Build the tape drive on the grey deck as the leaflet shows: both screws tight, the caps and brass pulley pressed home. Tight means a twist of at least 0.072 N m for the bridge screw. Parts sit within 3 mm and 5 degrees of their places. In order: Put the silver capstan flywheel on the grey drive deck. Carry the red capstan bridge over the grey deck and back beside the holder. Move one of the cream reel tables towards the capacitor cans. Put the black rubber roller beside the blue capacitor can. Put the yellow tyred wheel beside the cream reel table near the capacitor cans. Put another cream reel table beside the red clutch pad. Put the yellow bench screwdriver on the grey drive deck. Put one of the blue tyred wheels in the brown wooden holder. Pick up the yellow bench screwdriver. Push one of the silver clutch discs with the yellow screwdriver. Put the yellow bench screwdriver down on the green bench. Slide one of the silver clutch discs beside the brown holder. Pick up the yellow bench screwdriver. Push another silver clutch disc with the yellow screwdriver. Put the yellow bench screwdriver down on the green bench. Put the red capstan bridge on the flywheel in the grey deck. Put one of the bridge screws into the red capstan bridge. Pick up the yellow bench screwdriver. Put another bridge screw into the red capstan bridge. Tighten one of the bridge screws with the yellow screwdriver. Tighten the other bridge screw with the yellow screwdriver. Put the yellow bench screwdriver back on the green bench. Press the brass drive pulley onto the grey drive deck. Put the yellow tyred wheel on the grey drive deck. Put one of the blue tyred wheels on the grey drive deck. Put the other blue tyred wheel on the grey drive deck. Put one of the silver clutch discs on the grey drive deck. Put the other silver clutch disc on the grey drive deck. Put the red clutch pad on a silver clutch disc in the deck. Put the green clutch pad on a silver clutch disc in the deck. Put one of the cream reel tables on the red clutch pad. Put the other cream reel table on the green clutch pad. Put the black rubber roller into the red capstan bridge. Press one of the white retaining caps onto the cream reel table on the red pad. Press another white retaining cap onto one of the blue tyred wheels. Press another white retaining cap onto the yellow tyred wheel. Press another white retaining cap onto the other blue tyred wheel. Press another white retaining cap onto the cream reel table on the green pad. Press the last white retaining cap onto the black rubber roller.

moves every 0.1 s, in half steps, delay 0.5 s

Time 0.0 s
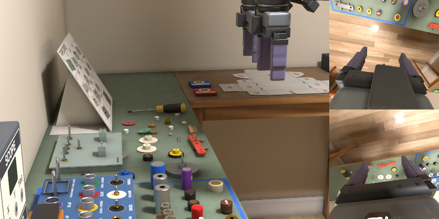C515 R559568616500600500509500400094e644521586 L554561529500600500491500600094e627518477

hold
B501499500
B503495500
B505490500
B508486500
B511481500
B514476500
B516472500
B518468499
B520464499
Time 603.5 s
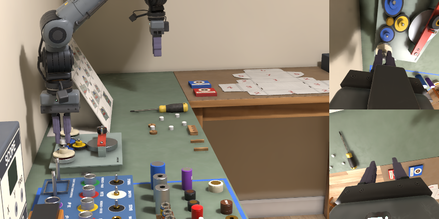C515 R491589758500600500491500600046e481485828 L432615581500600500600500508014e488496587

L501510502
L500512500
L500510500
L501510502
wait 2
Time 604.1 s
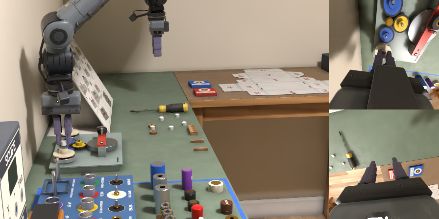C515 R491589758500600500491500600046e481485828 L433616581500600500600500508014e488496588

L501508502
L501510502
L501514502
L503516501
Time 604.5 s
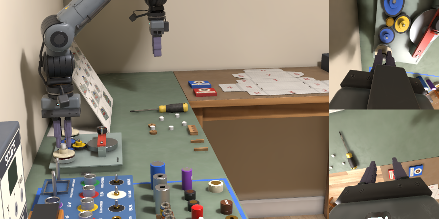C515 R491590758500600500491500600046e481485828 L433617581500600500600500508014e487497590

L501516502
hold
hold
L501508502
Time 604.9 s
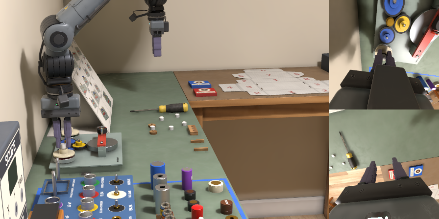C515 R491590758500600500491500600046e481485828 L433618581500600500600500508014e486497591

L501502502
L501498502
L501496502
hold
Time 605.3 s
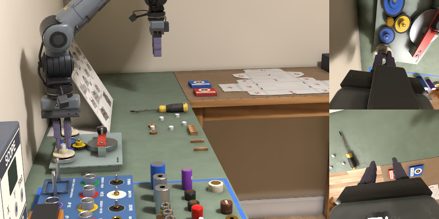C515 R491590758500600500491500600046e481485828 L433618581500600500600500508014e486497591

hold
L501498502500500500510
L501498502500500500509
hold
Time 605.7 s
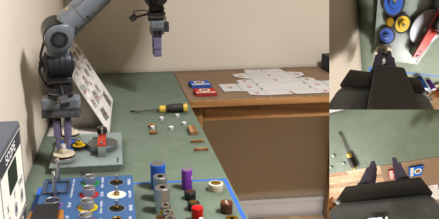C515 R491589758500600500491500600046e481486828 L433618581499600500600501508014e487497590

L501494504
L505470509
L513446517
L532458539
L553480572501498497504
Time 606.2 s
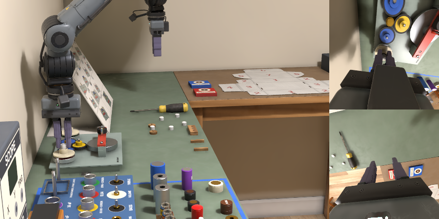C515 R491589758500600500491500600046e481485828 L433618581499600500600501508014e487497590

L562494592
L562498590
L562500586
L563500587
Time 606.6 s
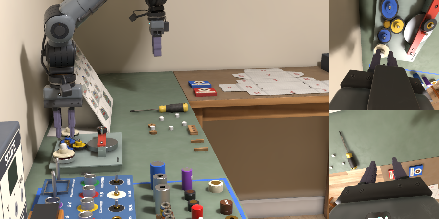C515 R491590757500600500491500600046e481485828 L436609586499600499600501508023e495493581

L561500588
L561500588e517510504
L561500588
L560498586
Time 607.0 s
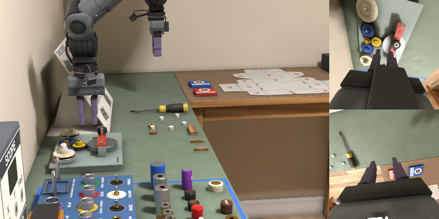C515 R491589758500600500491500600046e481485828 L450608606500600500600500509027e504494578

L563500587
L561500588
L559498589
L560502586
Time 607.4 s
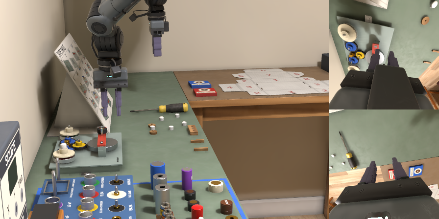C515 R491589758500600500491500600046e481485828 L462608623500600500600500509027e507496579

L554516576
L545530562
L528544541
L511552519
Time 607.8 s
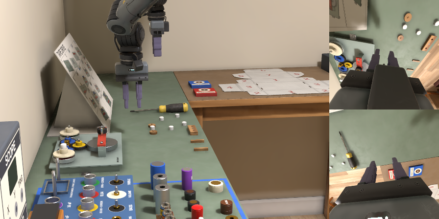C515 R491589758500600500491500600046e481485828 L478608645500600500600500509027e512503584

L504542505
L501526502
L500512500
hold
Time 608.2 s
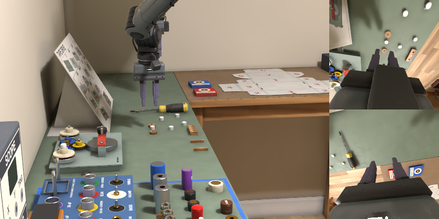C515 R491589758500600500491500600046e481485828 L487613658500600500600500509027e514509590

L500500500
hold
hold
L499522498
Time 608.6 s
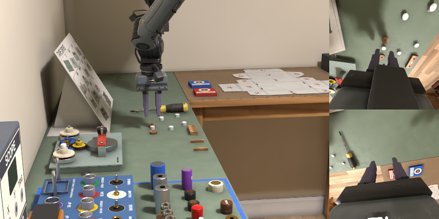C515 R491589758500600500491500600046e481485828 L488621659500600500600500509027e513512595

L497542499
L498542501
L500532500
L501522497
L500512500
L498506501
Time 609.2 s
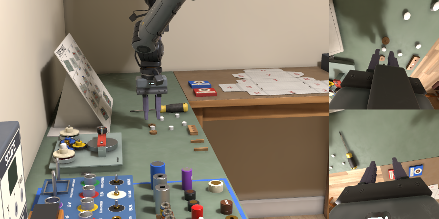C515 R491590758500600500491500600046e481485828 L488624659500600500600500509027e513512595

L500504500
hold
hold
L500500500500500500473
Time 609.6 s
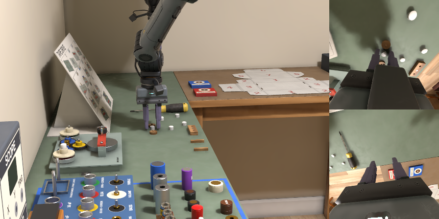C515 R491589758500600500491500600046e481485828 L488631659500600500600500509027e512515599

hold
hold
hold
hold
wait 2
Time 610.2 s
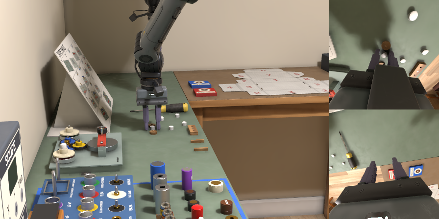C515 R491589758500600500491500600046e481485828 L488631659500600500600500509027e512515600

hold
L499468498
L497436497e501478463
L488416485
L476412471
L459430449
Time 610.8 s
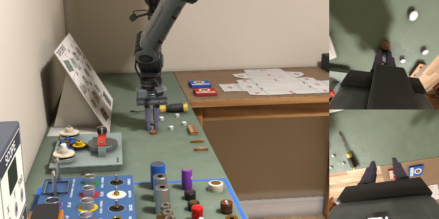C515 R491589758500600500491500600046e481485828 L488631659500600500600500509014e512515600

L443456429
L434478420500500500500
L431494419
L431500419
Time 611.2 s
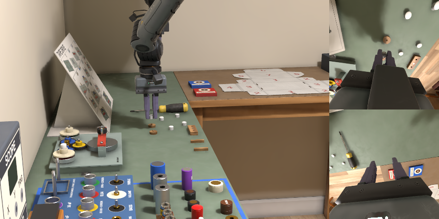C515 R491590758500600500491500600046e481485828 L487619658500600500600500509014e513511593

L430500417
L430500417
L432500417
L431500419
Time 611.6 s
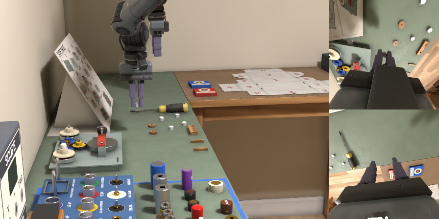C515 R491589758500600500491500600046e481485828 L473608642500600500600500509014e510502583

L431500419
L431500419
L433502418
L438504427
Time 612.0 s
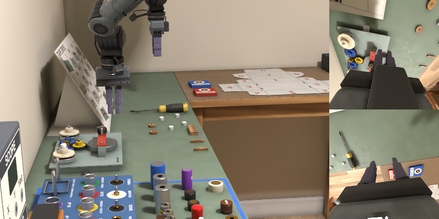C515 R491589758500600500491500600046e481485828 L460609626500600500600500509014e506499581

L446510437
L462526457
L480538475
L492536490
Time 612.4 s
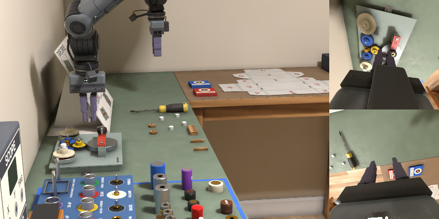C515 R491589758500600500491500600046e481485828 L442609605500600501600500509014e497496582

L497524497
L499512498
hold
hold
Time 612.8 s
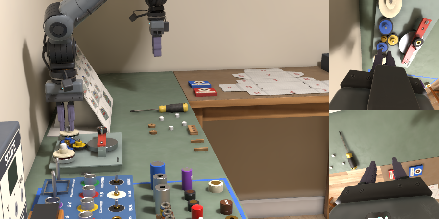C515 R491590758500600500491500600046e481485828 L432613593500600501600500509014e489497588

hold
hold
hold
L503502501
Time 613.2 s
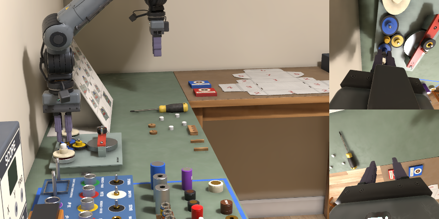C515 R491589758500600500491500600046e481485828 L431617592500600500600500509014e487499591

L503506501
L503508501
L500510500
L500512500
L498510501
L500510500
hold
